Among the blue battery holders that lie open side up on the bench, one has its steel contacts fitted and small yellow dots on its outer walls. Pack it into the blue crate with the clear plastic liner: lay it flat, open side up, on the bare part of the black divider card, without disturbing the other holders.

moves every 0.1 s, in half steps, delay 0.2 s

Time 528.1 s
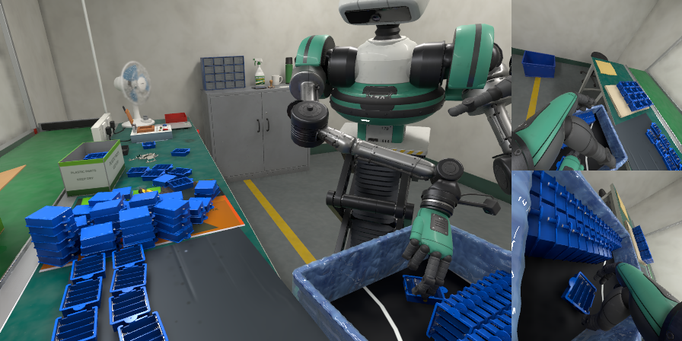C520 R579605382468595505473496404069t515505624i524589625m506589626r490540563l479539558e531542451 L583529364416554492476477594096t515512623i521394624m504394625r487393622l472396602e651571420

R495396518r500500502e472448488
R491406536e464444491
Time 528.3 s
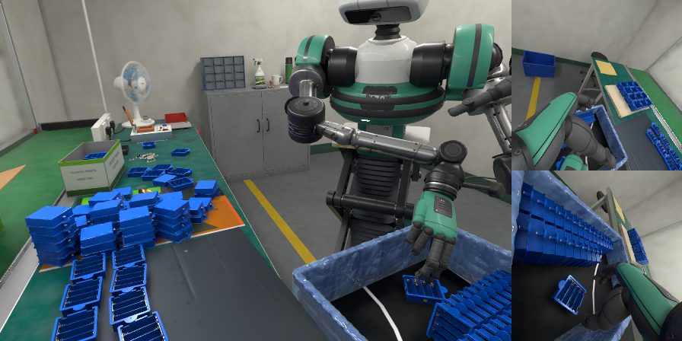C520 R579598382468595505473496404069t515505624i524589625m506589626r490540564l479539559e530541451 L583529364416554492476477594096t515512623i521394624m504394625r487393622l472396602e651571420

R484430558e456452499
R483456570e453456503
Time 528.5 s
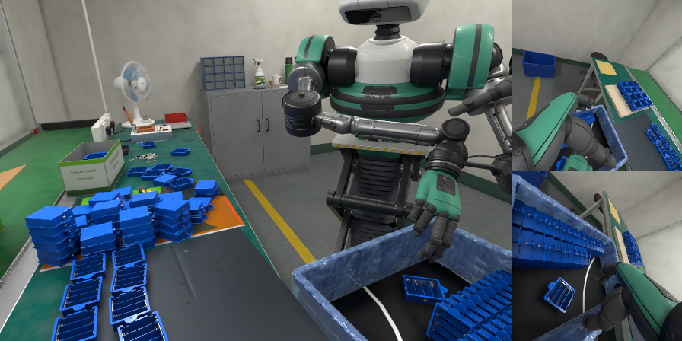C520 R579587383468595505474496404069t515505624i524589625m506589626r490540565l479539560e527536449 L583529364416554492476477594096t515512623i521394624m504394625r487393622l472396602e651571420

R485476562e463458504
R488486545e475462503
